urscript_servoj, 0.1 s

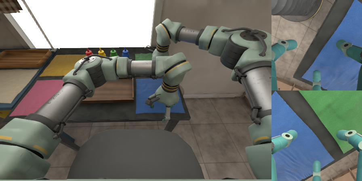R joints 97 20 -103 68 -112 95 -94, 627 -134 65, 8 -1 -100, 39 -92 4, 85, tips 0 -50 147, 44 26 146, -44 25 146. L joints 81 -6 -84 95 -134 120 119, 365 -126 49, -8 0 -100, 50 87 -4, 85, tips 0 51 146, 44 -25 146, -44 -25 147. Torso joints 280. Base. Head 0 50. Camera 104 -2 510, 64 0 -77, 0 -100 0
servoj([1.6856, 0.3440, -1.8055, 1.1876, -1.9635, 1.6535, -1.6434]) # right
rq_move(102) # right
set_thumb([0.000, -0.050, 0.147]) # right
set_index([0.044, 0.026, 0.146]) # right
set_middle([-0.044, 0.025, 0.146]) # right
servoj([1.4189, -0.0985, -1.4623, 1.6599, -2.3460, 2.0933, 2.0852]) # left
rq_move(103) # left
set_thumb([0.000, 0.051, 0.146]) # left
set_index([0.044, -0.025, 0.146]) # left
set_middle([-0.044, -0.025, 0.147]) # left
set_torso([0.280])
set_base([0.000, 0.000, 0.0000])
set_head([-0.0013, 0.8730])

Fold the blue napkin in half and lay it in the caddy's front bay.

servoj([1.6567, 0.3250, -1.8084, 1.1619, -1.9596, 1.6106, -1.7364]) # right
rq_move(101) # right
set_thumb([0.000, -0.051, 0.147]) # right
set_index([0.043, 0.026, 0.147]) # right
servoj([1.4010, -0.0988, -1.4726, 1.6538, -2.3568, 2.0817, 2.0924]) # left
rq_move(102) # left
set_index([0.044, -0.026, 0.146]) # left
set_base([0.000, 0.000, -0.0001])
